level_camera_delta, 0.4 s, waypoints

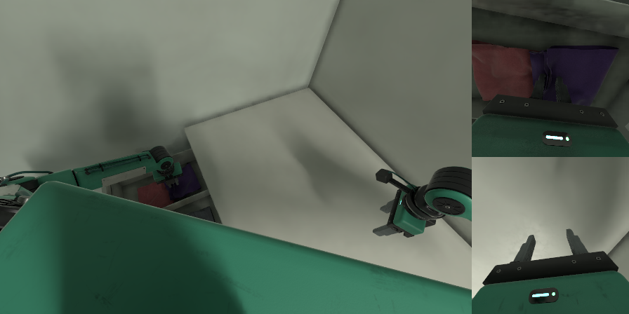R 405 545 142, 0 100 1, 59 -1 81, 66. L -288 815 380, -5 100 -3, 91 5 40, 23. Base. Head 14 57. Camera 1481, 0 84 54, 100 0 0

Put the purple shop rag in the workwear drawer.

R500500500500500500500 L500500500500500499481 B500500500
